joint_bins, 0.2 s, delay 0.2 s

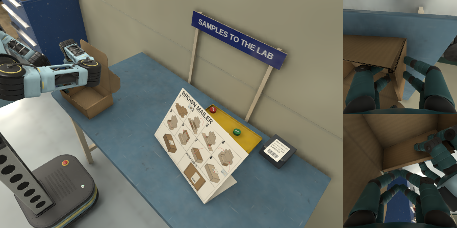R joints 71 4 -94 87 67 -61 -80, 409 150 121, 10 37 -92, -97 26 0, 0, tips 18 -6 131, 19 7 131, -19 5 131, -19 -7 131. L joints 29 60 -78 131 19 -60 -6, 339 134 44, 38 -22 -90, -1 97 -25, 16, tips 19 13 127, 19 -19 128, -19 -16 129, -19 13 128. Torso joints 774. Base. Camera 18 -972 956, 51 45 -73, 71 -70 6

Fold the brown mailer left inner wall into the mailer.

128 128 128 128 128 128 128 0 128 127 128 128 128 128 128 128 128 128 127 128 128 137 129 126 138 150 121 0 128 128 128 128 128 128 128 128 128 128 128 128 128 128 128 128
